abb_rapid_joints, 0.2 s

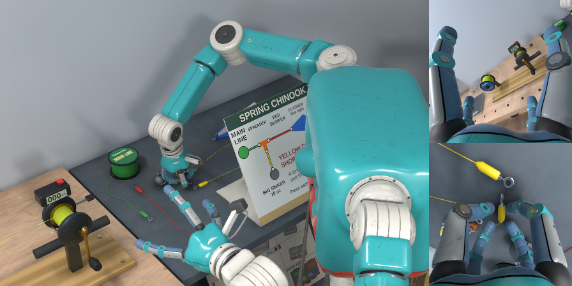R joints 79 53 -104 90 88 -73 35, 447 -339 20, -14 -27 -95, 94 28 -21, 26, tips 0 -20 123, 20 0 123, 0 19 123, -20 0 123. L joints 7 57 33 130 -75 56 -102, 394 322 431, 66 -75 -7, -74 -67 5, 126, tips 0 73 123, 73 0 123, 0 -73 123, -73 0 123. Torso joints 525. Base. Camera 278 1261 1258, 4 -82 -57, -100 -3 -3
T_ROB_R: MoveAbsJ [78.5,53.4,-103.7,89.6,87.6,-72.6,35.0], vmax, fine, tool0;
T_ROB_R: g_MoveTo 26.0;
T_ROB_R: Set_thumb [0.0,-19.9,123.1];
T_ROB_R: Set_index [19.5,0.0,122.9];
T_ROB_R: Set_middle [0.0,19.5,123.0];
T_ROB_R: Set_ring [-19.9,0.0,123.2];
T_ROB_L: MoveAbsJ [6.7,56.6,33.0,129.7,-74.6,56.3,-101.5], vmax, fine, tool0;
T_ROB_L: g_MoveTo 126.1;
T_ROB_L: Set_thumb [0.0,72.7,123.1];
T_ROB_L: Set_index [72.8,0.0,123.1];
T_ROB_L: Set_middle [0.0,-72.8,123.1];
T_ROB_L: Set_ring [-72.8,0.0,123.1];
Set_torso [525.3];
Set_base [0.0,0.0,0.0];

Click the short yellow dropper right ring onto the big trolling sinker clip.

T_ROB_R: MoveAbsJ [77.6,52.8,-103.9,88.7,86.9,-72.0,34.8], vmax, fine, tool0;
T_ROB_R: g_MoveTo 26.1;
T_ROB_R: Set_thumb [0.0,-20.0,123.1];
T_ROB_R: Set_index [19.6,0.0,122.9];
T_ROB_R: Set_middle [0.0,19.6,123.0];
T_ROB_R: Set_ring [-20.4,0.0,123.2];
T_ROB_L: MoveAbsJ [6.8,56.6,32.9,129.7,-74.7,56.2,-101.4], vmax, fine, tool0;
Set_base [0.2,0.0,0.0];
